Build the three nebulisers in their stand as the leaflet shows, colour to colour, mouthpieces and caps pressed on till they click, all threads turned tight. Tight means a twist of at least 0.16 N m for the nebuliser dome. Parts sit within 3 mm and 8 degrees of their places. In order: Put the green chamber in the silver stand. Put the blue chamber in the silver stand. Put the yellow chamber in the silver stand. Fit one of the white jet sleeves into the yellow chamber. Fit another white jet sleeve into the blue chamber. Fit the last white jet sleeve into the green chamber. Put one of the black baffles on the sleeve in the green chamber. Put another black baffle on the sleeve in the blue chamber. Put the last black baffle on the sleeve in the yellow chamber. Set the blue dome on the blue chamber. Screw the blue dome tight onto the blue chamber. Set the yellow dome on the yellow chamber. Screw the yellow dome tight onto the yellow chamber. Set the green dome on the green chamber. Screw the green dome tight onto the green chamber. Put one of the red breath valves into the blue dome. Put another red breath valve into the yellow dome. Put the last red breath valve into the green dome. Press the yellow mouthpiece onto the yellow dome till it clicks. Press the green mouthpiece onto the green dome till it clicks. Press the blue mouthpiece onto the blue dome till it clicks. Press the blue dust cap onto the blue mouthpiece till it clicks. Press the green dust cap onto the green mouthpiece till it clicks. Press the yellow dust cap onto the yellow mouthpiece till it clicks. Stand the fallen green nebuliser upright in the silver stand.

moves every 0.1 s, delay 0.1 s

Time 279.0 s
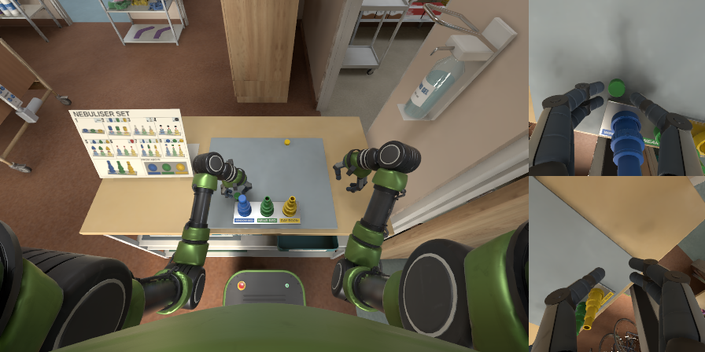C561 R569666337500600500570501428033t500475646i512525647m488525647e557656255 L469697340497600499599503516035t500527645i512475646m488475646e443656253 E500560

Lt500500501i500501500m500501500
Lt500495499i500504499m500504499
Lt500497500i500503500m500503500
Lt500495500i500504500m500504500
Lt500496501i500504501m500503501
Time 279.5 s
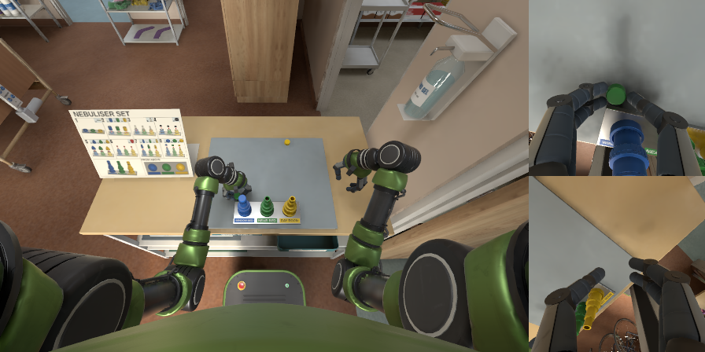C561 R569666337500600500570500428033t500475646i512525647m488525647e557656255 L469702340497600499599503516025t500522645i512480646m488480646e443656252 E500560

Lt500496500i500504500m500504500
Lt500498499i500502499m500501499
Lt500493497i500505498m500505498
Lt500489495i500508497m500508497
Lt500488495i500509497m500509497
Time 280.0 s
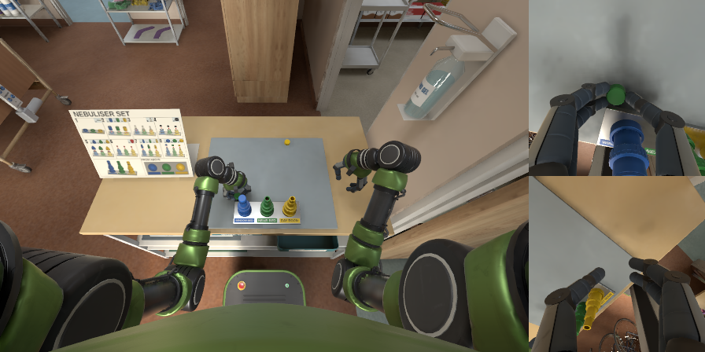C561 R569666337500600500570500428033t500475646i512525647m488525647e557656255 L469702340497600499599503516020t500519645i512482646m488482646e443656252 E500560

Li500510497m500510497
hold
Lt500490497i500511496
hold
hold
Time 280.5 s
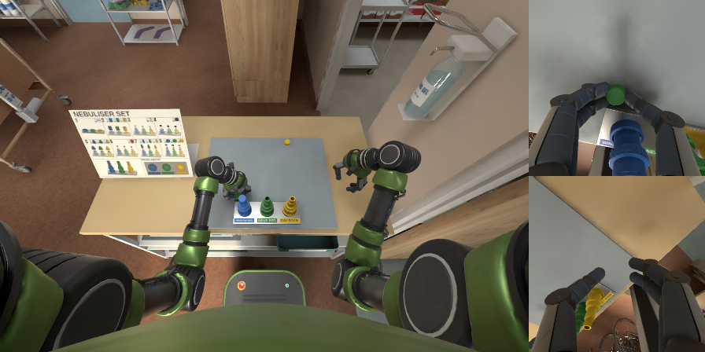C561 R569666337500600500570500428033t500475646i512525647m488525647e557656255 L469702340497600499599503516019t500518644i512482646m488482646e443656252 E500560

L501491499
L503481499
L510467499
L519456499
L530449498
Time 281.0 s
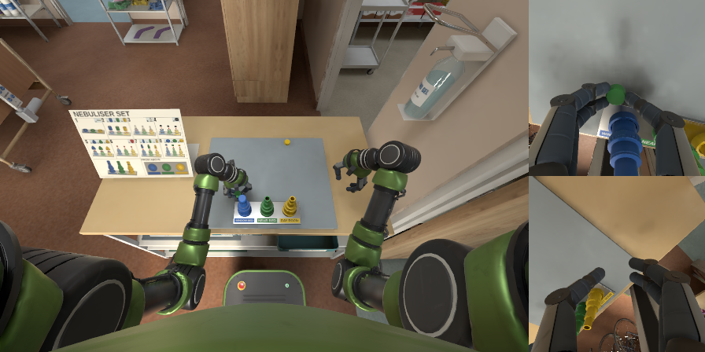C561 R569666337500600500570500428033t500475646i512525647m488525647e557656255 L471695340497600499599503516019t500519645i512483646m488483646e444656253 E500560

L538446496
L543447491500500501500
L545448485
L544452476
L542456469
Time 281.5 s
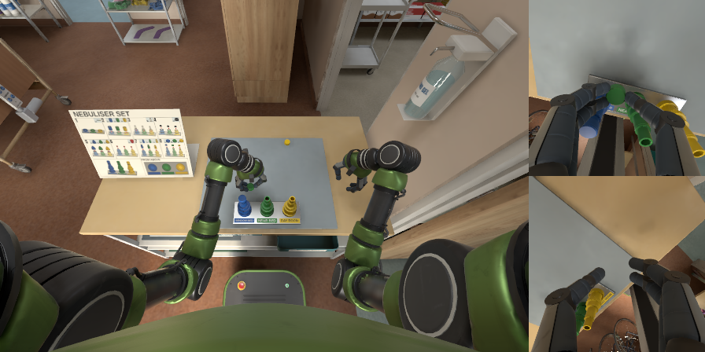C561 R569666337500600500570500428033t500475646i512525647m488525647e557656255 L486675337496600500599504516019t500519645i512483646m488483646e447655260 E500560

L536468464
L530481464
L520496472499500500500
L511505482
L505508491
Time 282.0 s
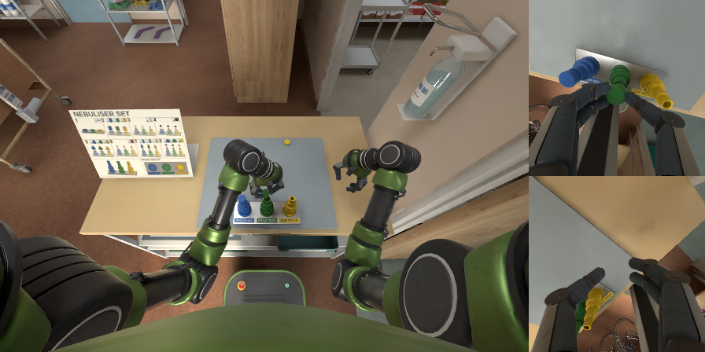C561 R569666337500600500570501428033t500475646i512525647m488525647e557656255 L499665325495600499599505516019t500519645i512483646m488483646e450655259 E500560

hold
hold
hold
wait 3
L499501499
L500503499501500500500
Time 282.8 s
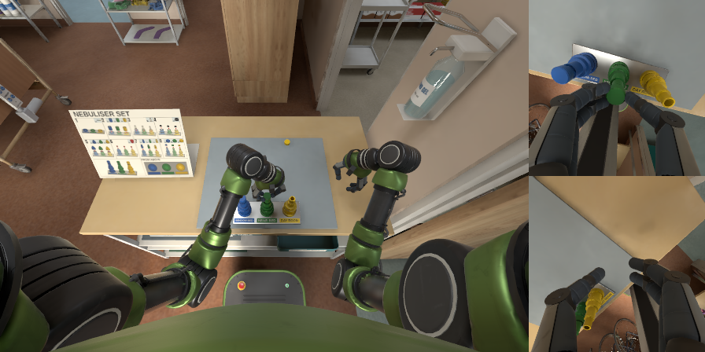C561 R569666337500600500570501428033t500475646i512525647m488525647e557656255 L500667324495600499599505516019t500519645i512483646m488483646e450655257 E500560

L500505499
L500507499
L500507499
L500507499
L500507499
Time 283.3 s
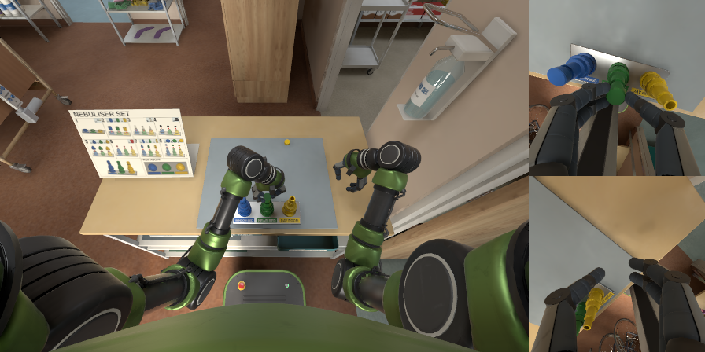C561 R569666337500600500570501428033t500475646i512525647m488525647e557656255 L500669324495600500599505516019t500519645i512483646m488483646e449655256 E500560

L499507499
L499505499
hold
hold
hold
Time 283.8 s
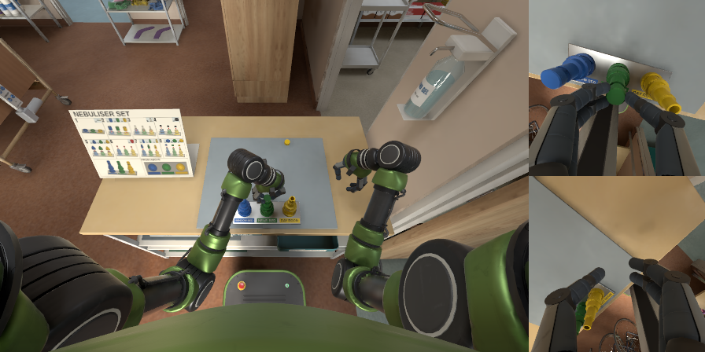C561 R569666337500600500570501428033t500475646i512525647m488525647e557656255 L500672324495600500599505516019t500519645i512483646m488483646e448656255 E500560

L499502499
L499505499t500480491i500517493m500517493
L500508499t500468482i500527487m500527487
L500510499t500464479i500530485m500529485
L499511499i500530485m500529485
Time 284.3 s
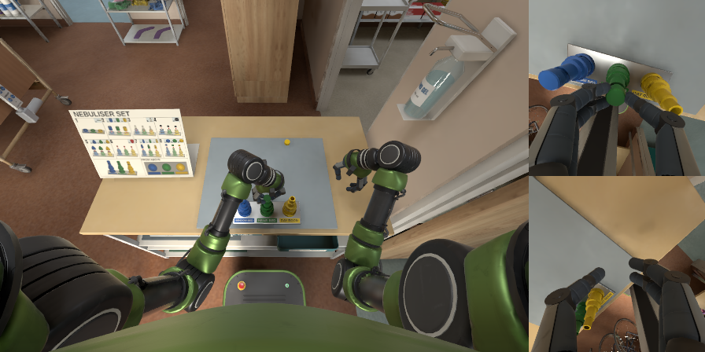C561 R569666337500600500570501428033t500475646i512525647m488525647e557656255 L500673324496600500599504516017t500517643i512483645m488484645e448656254 E500560

L499511499t500467480
L499511499m500529486
Lt500466479i500529486
hold
hold
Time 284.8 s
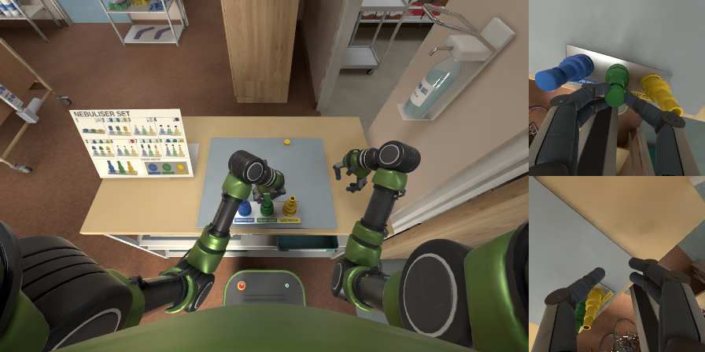C561 R569666337500600500570501428033t500475646i512525647m488525647e557656256 L501673325496600500599504516016t500516643i512483645m488484645e448656255 E500560

L498506499
L498501498
L498497498
L498494499t500474487i500523491m500522491
L499494499500500500500t500491497i500508498m500508498
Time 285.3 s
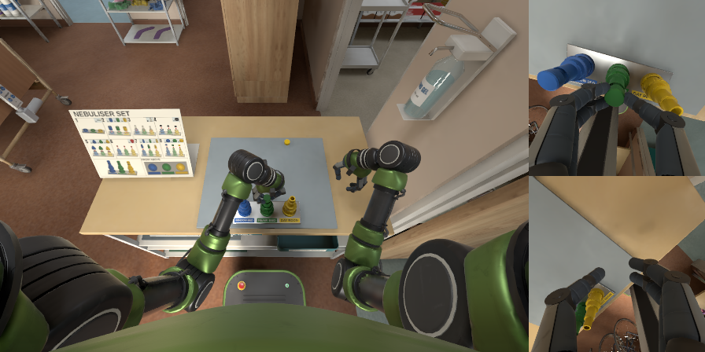C561 R569666337500600500570500428033t500475646i512525647m488525647e557656256 L500673324495600500599505516016t500516642i512483645m488483645e448656254 E500560

Lt500501500i500500499m500500499
Lt500502500i500499499m500499499
Li500499499m500499499
hold
L499499499t500500499
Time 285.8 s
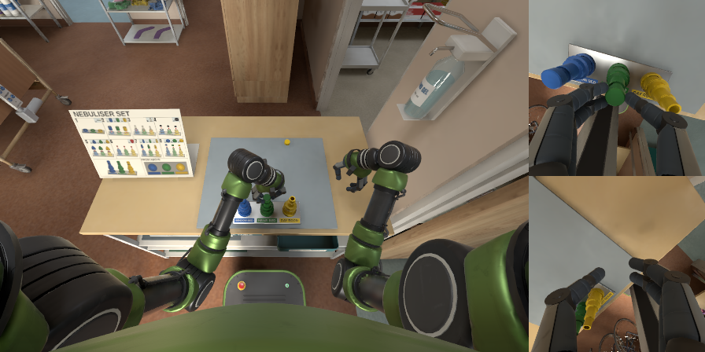C561 R569666337500600500570501428033t500475646i512525647m488525647e557656255 L500671324495600500599505516022t500519643i512480646m488481645e449656255 E500560

L499494499
L499489499
L500487499500500497500t500499500
L501489499500500495500
L500493499500500495500
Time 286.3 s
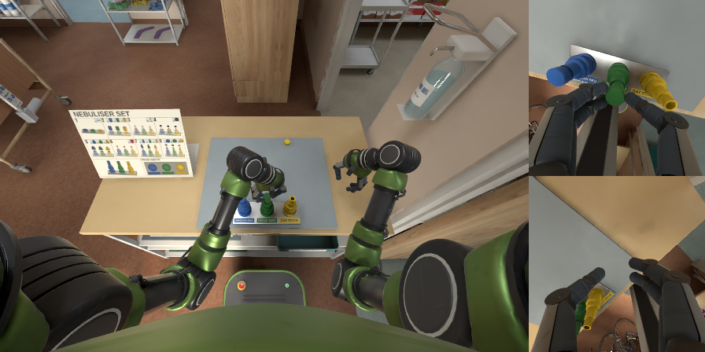C561 R569666337500600500570501428033t500475646i512525647m488525647e557656255 L500669324497600500599503516022t500519643i512480646m488481645e449656255 E500560

Li500501500
hold
Lt500500501i500502500m500501500
Lt500489497i500511497m500510497
Lt500479491i500519493m500518493
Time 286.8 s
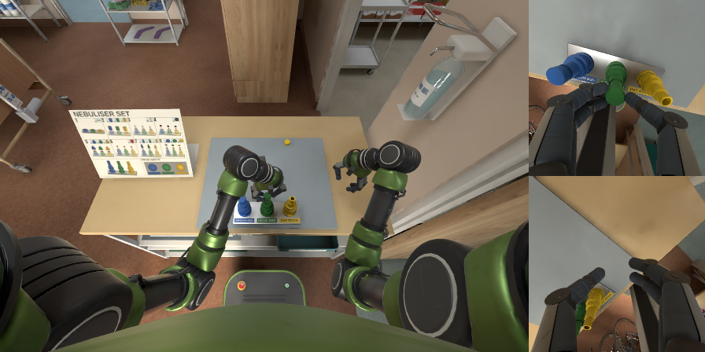C561 R569666337500600500570501428033t500475646i512525647m488525647e557656255 L500667324500600500599500516022t500520643i512480646m488481645e449656255 E500560

Lt500477489i500519492m500519493
Lt500477489i500520492m500519493
hold
hold
L500502499m500520492
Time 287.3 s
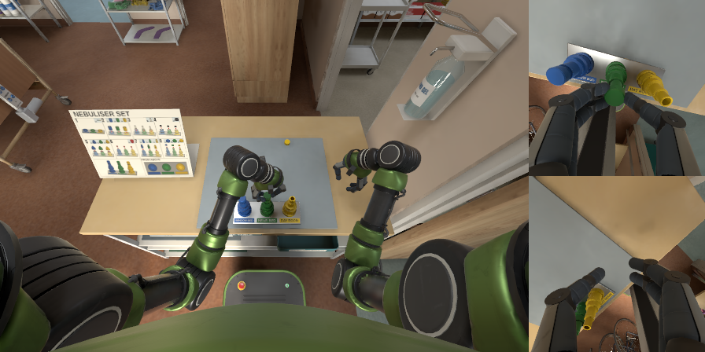C561 R569666337500600500570501428033t500475646i512525647m488525647e557656255 L500667324500600500599500516017t500516642i512482645m488483645e449656255 E500560

L500505499
L500509499
L499511499
L499511499
L499511499
